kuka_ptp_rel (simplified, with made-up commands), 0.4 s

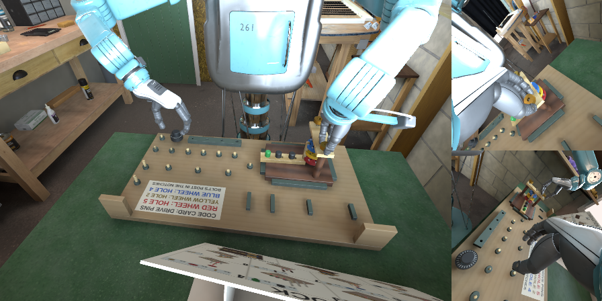R joints 71 62 -78 104 103 -55 -48, 437 -222 940, 0 0 -100, 18 98 0, 52, tips 15 13 124, 24 80 125, 7 80 125. L joints 92 15 -105 52 116 -106 -148, 485 178 949, 1 0 -100, 100 -9 1, 20, tips 15 -30 124, 24 -64 125, 6 -66 125. Torso joints 343. Base. Camera 925 5 1306, -74 -12 -66, -14 99 -3

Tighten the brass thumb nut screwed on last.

R: PTP_REL {A1 0.11, A2 0.03, A3 0.02, A4 0.16, A5 -0.08, A6 -0.05, A7 0.21}
R: GRIP(52.3)
L: PTP_REL {A1 -1.55, A2 14.23, A3 4.62, A4 11.81, A5 9.67, A6 19.54, A7 36.75}
L: GRIP(28.0)
L: SET_thumb({thumb_x -0.2, thumb_y 3.4, thumb_z 0.3})
L: SET_index({index_x -0.6, index_y -4.5, index_z 0.3})
L: SET_middle({middle_x 0.1, middle_y -3.3, middle_z 0.3})
